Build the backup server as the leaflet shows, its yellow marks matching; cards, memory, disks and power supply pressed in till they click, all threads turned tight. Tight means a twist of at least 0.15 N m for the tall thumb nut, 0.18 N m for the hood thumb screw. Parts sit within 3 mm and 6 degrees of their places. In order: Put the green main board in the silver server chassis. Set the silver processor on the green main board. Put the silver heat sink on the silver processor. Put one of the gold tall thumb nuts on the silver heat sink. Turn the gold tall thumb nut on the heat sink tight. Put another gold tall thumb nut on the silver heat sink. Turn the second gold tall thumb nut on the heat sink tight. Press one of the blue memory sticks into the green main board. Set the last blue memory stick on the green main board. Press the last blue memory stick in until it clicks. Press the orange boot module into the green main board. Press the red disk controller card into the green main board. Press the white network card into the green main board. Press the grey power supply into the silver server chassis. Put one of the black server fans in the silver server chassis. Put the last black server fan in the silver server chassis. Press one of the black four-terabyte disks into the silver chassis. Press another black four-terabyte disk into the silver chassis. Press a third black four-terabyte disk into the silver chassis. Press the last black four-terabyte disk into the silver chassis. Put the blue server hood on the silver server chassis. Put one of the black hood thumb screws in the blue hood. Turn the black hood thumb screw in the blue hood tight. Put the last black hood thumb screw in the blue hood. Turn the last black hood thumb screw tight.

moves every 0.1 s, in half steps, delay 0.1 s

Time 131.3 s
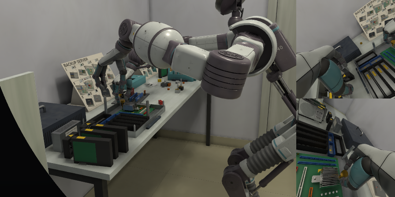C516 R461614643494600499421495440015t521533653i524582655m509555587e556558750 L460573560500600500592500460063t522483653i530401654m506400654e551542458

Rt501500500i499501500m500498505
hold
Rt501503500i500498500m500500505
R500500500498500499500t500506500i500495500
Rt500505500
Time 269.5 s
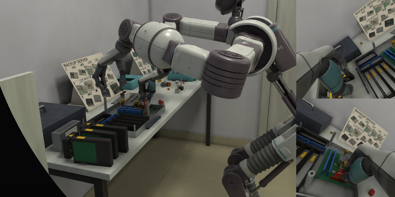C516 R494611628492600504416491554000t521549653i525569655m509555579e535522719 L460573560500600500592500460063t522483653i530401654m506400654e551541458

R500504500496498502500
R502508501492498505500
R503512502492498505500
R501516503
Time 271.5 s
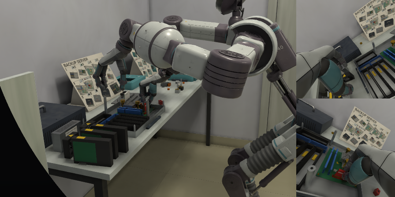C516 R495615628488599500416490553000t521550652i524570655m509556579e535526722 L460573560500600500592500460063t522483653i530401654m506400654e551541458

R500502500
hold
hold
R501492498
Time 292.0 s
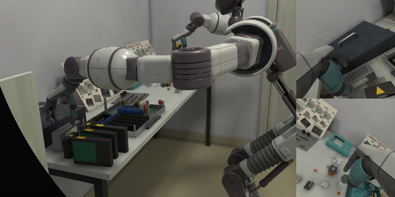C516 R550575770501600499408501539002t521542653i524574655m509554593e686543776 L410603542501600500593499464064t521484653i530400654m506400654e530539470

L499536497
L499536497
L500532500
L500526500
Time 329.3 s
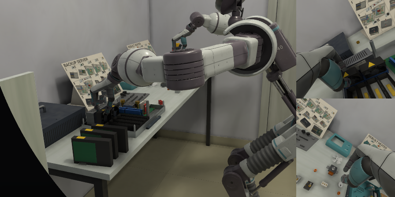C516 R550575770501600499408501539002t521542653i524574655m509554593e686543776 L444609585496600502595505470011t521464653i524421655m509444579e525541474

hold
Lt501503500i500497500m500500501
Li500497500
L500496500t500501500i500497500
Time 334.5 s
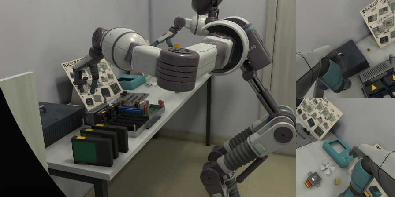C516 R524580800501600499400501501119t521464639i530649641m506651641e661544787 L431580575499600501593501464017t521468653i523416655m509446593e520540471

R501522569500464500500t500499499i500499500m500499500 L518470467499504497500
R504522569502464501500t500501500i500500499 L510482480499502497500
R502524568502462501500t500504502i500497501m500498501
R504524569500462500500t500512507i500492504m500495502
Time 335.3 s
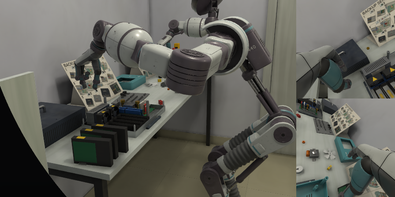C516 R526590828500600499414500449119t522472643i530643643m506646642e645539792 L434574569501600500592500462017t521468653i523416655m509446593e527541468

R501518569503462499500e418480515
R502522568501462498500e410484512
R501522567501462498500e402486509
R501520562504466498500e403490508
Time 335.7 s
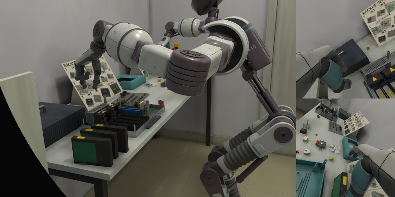C516 R526594842500600499431499427119t522467641i530648641m506649641e629535795 L434574569500600500592500462017t521468653i523416655m509446593e527542468

R501520555504470498500
R502520539502478497500
R500524523502486497500
R501518510
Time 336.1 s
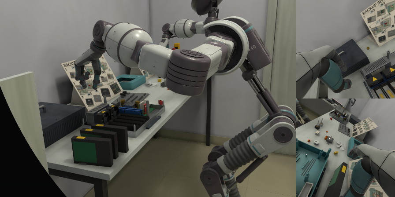C516 R526598852500600499447499415119t522467641i530648641m506649641e610535796 L434574569501600500592499462017t521468653i523416655m509446593e527542468

R501508503
hold
hold
R502514501
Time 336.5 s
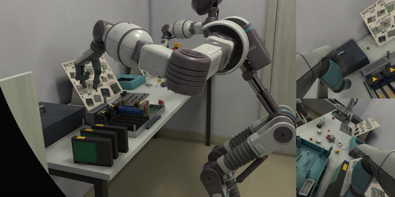C516 R527600853501600500448500415119t522467641i530648641m506649641e608535796 L434574569501600500592500462017t521468653i523416655m509446593e527542468

R504528500
R506538499498502499500
R503538499
R503534499
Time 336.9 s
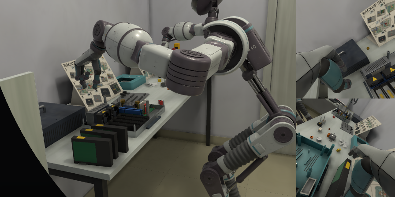C516 R527606853501600499447500415119t522467641i530648641m506649641e608537796 L434574569501600500592500462017t521468653i523416655m509446593e527542468

R500526500
hold
R498504499
hold
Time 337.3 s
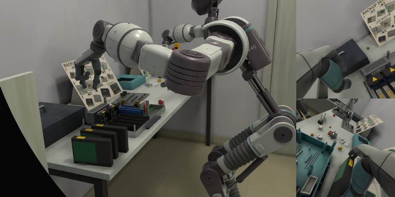C516 R527610853501600499447500415119t522467641i530648641m506649641e607539796 L434574569501600500592500462017t521468653i523416655m509446593e527542468

hold
Rt500502501i500499501m500499501
Rt500506504i500496504m500496504
Rt500509505i500493506m500492506
Rt500509506i500490508m500490508
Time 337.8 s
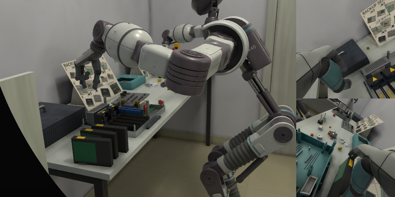C516 R527610853501600499447500415119t521469642i530646643m506647644e607539796 L434574569501600500592500462017t521468653i523416655m509446593e527542468

Rt500498499i500494504m500495504
Rt500496497i500498500m500495503
Rt501502500i500491504m500498500
Rt500505502i500494503
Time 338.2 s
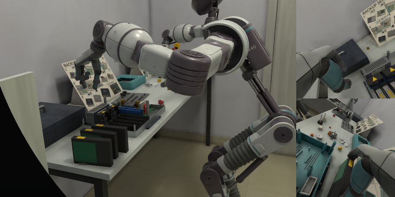C516 R527610853501600499447500415119t521468642i530641647m506639650e607539796 L434574569501600500592500462017t521468653i523416655m509446593e527542468

Rt500505502i500493504m500499500
Rt500502500m500498500
Ri500491503
hold
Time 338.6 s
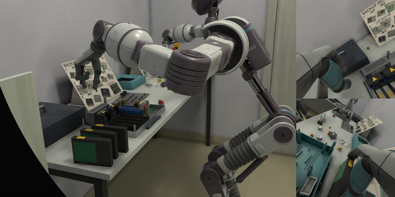C516 R527610853501600498447499415119t522472643i530641648m506639649e607539796 L434574569501600500592500462017t521468653i523416655m509446593e527542468

hold
R502482501
R502458501503500499500t499503501m500497501e509476501
R500426500
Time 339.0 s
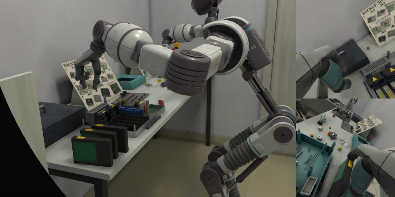C516 R527608853501600499447500415119t522472643i530638649m506638649e608539796 L434574569501600500592499462017t521468653i523416655m509446593e527542468

R498404499t499505503i499494503m500496502
R499394494t500506503i500494503
R497398486498502499500t501507503i500495502m500498501e512464496
R494432472498504499500t501498500i500504499m500502501
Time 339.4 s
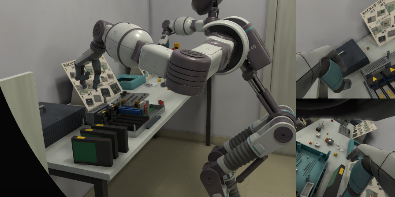C516 R527588852501600500447500415119t521478646i530630652m506634651e610533796 L434574569501600500592500462017t521468653i523416655m509446593e527542468

R496472476t500500502i500507498m500502500
R499498490500502500500t500500501i500504499
Rt500514504i500492502m500495500
Rt500502501i500501499m500501500
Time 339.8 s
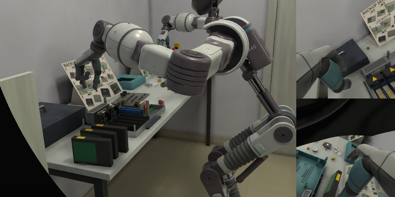C516 R526582849501600500445501416119t521479648i530634651m506635651e614530796 L434574569501600500592500462017t521468653i523416655m509446593e527542468

hold
Rt500493498i500508497m500505499
R503506507500498500500t500493496i500507496m500506496
R507516519500496500500t501491495i500509494m500508494
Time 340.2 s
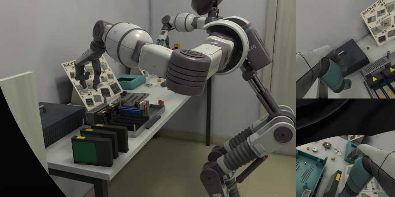C516 R526582849501600500445500416119t521480648i530636650m506637651e614530796 L434574569501600500592500462017t521468653i523416655m509446593e527542468

R508536524500496500500t500490495i500510493m500510493
R505552522500496500500t500491496i500509494m500509494
R503560514501496498500t496495497
R503558507t499497498
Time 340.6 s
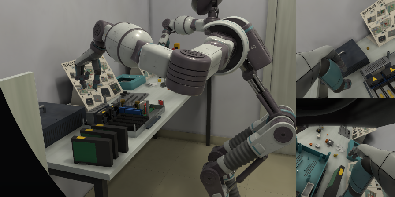C516 R528590853501600499448500415119t522468642i530647642m506648643e610532796 L434574569501600500592500462017t521468653i523416655m509446593e527542468

R501548503t500499498i500501499
R500536500t502499499
R500520500e500500500
R500508500
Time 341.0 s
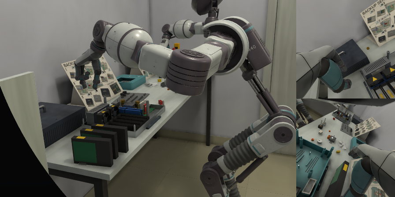C516 R528600854502600500449500414119t521467641i530649641m506650642e608536796 L434574569501600500592500462017t521468653i523416655m509446593e527542468

hold
hold
R500512500
R500526500499500502500
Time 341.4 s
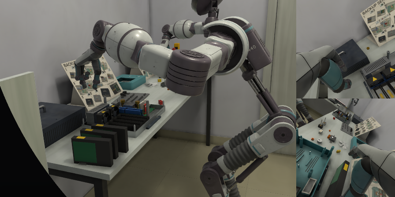C516 R528600854501600500449501414119t521466641i530649641m506650642e608535796 L434574569501600500592500462017t521468653i523416655m509446593e527542468

R500538500
R500538500
R498534499
R498524499
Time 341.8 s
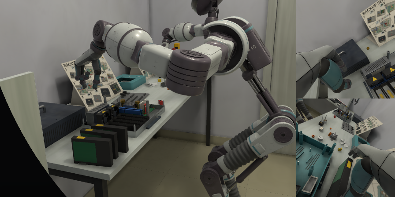C516 R528608854501600499448500414119t521466641i530649641m506650642e608538796 L434574569501600500592500462017t521468653i523416655m509446593e527542468

R501514498
hold
R500500500
hold
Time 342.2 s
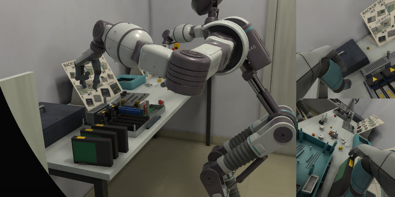C516 R528610853501600499448500414119t521466641i530649641m506650642e608539796 L434574569501600500592500462017t521468653i523416655m509446593e527542468

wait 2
Rt500504502i500496503m500496503
Rt500508504i500492506m500492506
Rt500511506i500490507m500489507
Rt500503502i500494504m500495503
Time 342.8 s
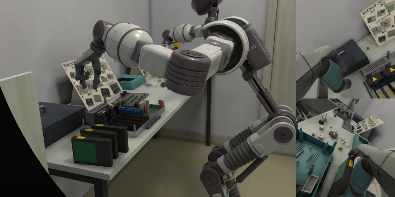C516 R528610853501600499448500414119t521469642i530646644m506646645e607539796 L434574569501600500592500462017t521468653i523416655m509446593e527542468

Rt500504502i500498500m500500498
Rt501515506i500491502m500498498
Rt501527509i499483504m500493500
Rt501527508i499483504
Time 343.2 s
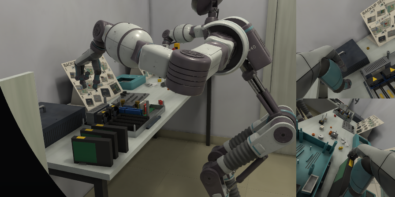C516 R528610853501600499448500414119t521473644i530640646m506641646e607539796 L434574569501600500592500462017t521468653i523416655m509446593e527542468

Rt501530507i499480506m500490503
hold
Rt501528507i499480507m500490503
Ri499479507
hold
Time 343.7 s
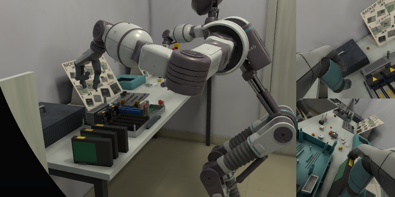C516 R528610853500600499449499414119t522477646i530640647m506639647e607539796 L434574569501600500592500462017t521468653i523416655m509446593e527542468

hold
R500480500
R500456500
R500424500t498526506i500478506e507468500
R499398497e506460499
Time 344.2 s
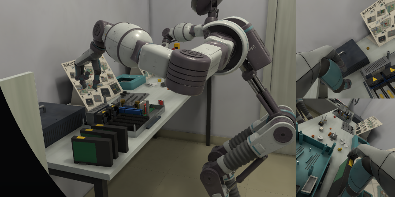C516 R528605854501600499449499414119t522477646i530640647m506639648e608538796 L434574569501600500592499462017t521468653i523416655m509446593e527542468

R500384493e509458496
R499392483500502500500e517464499
R492420453500508500500
R484452419498514499500
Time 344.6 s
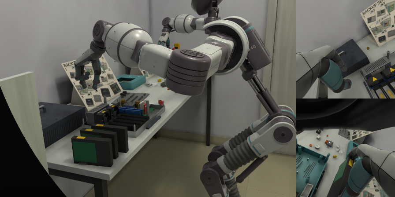C516 R527584851500600500448500415119t522477646i530639647m506639648e611530796 L434574569501600500592499462017t521468653i523416655m509446593e527541468

R482476397498516499500
R479486390499516502500i499477506
R478492387499518502500
R478492387496518502500e563510490
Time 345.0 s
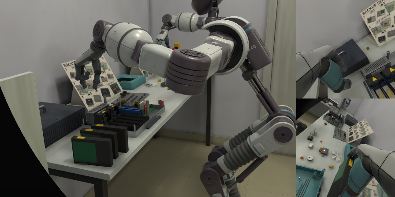C516 R523580831501600501438502422119t521477646i531639647m506639648e627532795 L434574569501600500592499462017t521468653i523416655m509446593e527541468

R478494387496518502500
R478494387498516503500
R478494387498516503500
R478494387496518502500t499525506i498477506
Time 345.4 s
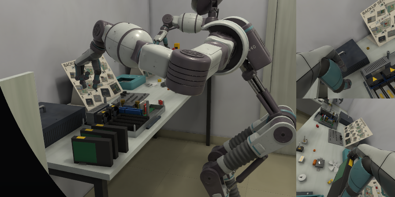C516 R519579808501600501429501430119t521477646i531639647m506639648e638534793 L434574569501600500592499462017t521468653i523416655m509446593e527542468

R478494387497518501500
R478494387499518502500
R478494387498516503500
R478494387496516502500
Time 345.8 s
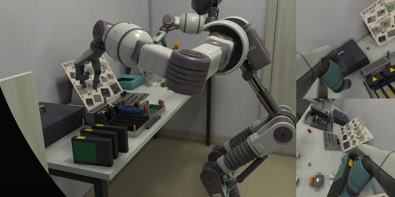C516 R514579785501600501420501440119t521477646i530639647m505639648e643536793 L434574569501600500592499462017t521468653i523416655m509446593e527542468

R479494390497518501500
R477494389499518502500t499524506m501489503e490488501
R478494387499518502500e483484501
R478492387499516502500e473480505
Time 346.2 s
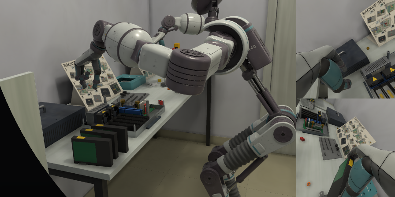C516 R510578762501600500413501451119t521477646i530639647m506639648e642536793 L434574569501600500592499462017t521468653i523416655m509446593e527541468

R480494388499516502500e465486507
R477492389499516502500
R480496388499518502500
R480494396499516502500
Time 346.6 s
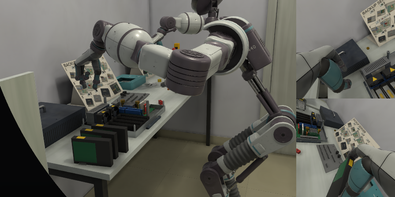C516 R505577739501600500407501462119t521477646i530639647m506639648e634532794 L434574569501600500592499462017t521468653i523416655m509446593e527542468

R488494433499510502500
R494496475t498523506
hold
hold
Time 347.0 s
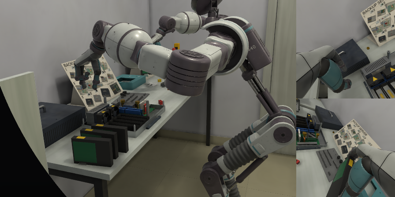C516 R503577727500600500405500469119t521477646i530639647m506639649e626528795 L434574569501600500592499462017t521468653i523416655m509446593e527542468

R502496501
hold
hold
R501496498
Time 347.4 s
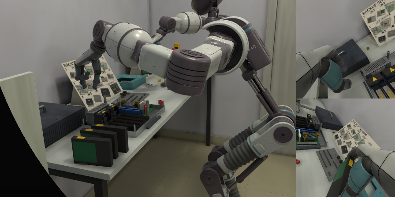C516 R503577727500600500405500468119t521477646i530639647m506639649e626528795 L434574569501600500592499462017t521468653i523416655m509446593e527542468

hold
hold
hold
R491494454500506500500t499522505i499477506
R482492411500514500500e426460498
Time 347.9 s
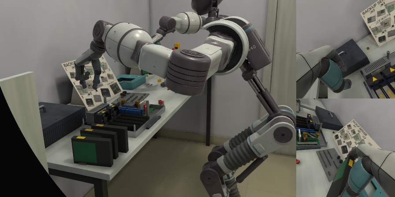C516 R503577727500600500405500468119t521477646i530639647m506639649e626528795 L434574569501600500592499462017t521468653i523416655m509446593e527542468

R478492385500518500500
R478492385500518500500
R480492386500516500500
R480494388500516500500e372448474
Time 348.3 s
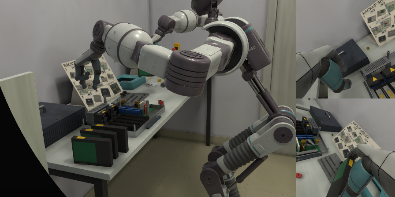C516 R499576707500600500402500480119t521477646i531639647m506639649e607520794 L434574569501600500592499462017t521468653i523416655m509446593e527542468

R479494390499518502500e368446462
R479494390499518502500t498521505i498476506m500488502e366444449
R480494388500516500500e364446438
R480492388500516500500e364450427
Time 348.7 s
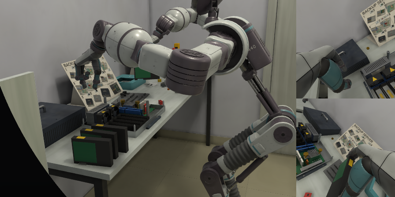C516 R494576684500600500400500493119t521477646i530639647m506639649e580509787 L434574569501600500592499462017t521468653i523416655m509446593e527541468

R479492390500516500500e367452414
R479494390500518500500e372452403
R479492390501518503500e379456396
R480492388501516503500e388464389
